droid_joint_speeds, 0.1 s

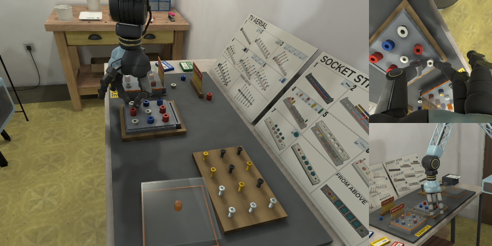R joints -20 38 34 122 -35 30 -66, 411 412 74, -5 3 -100, -82 57 6, 14, tips 0 -21 176, 30 95 176, 0 17 178, -30 96 176. Torso joints 566. Camera 434 -233 483, 19 77 -61, 98 -18 7

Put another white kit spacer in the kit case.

[-0.02, 0.02, -0.01, -0.01, -0.01, 0.00, 0.01, 0.91, 0.000, -0.020, 0.010, 0.000, 0.000, 0.000, 0.000, 0.031, 0.010, 0.000, 0.000, 0.000, 0.000]
